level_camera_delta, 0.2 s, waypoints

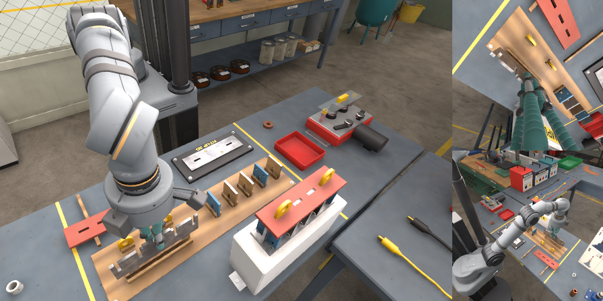R -112 503 240, 0 100 1, -61 -1 79, 11. Base. Camera 595, 4 71 71, 100 -6 0

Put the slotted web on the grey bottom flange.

R509474529500500501489 B500500500
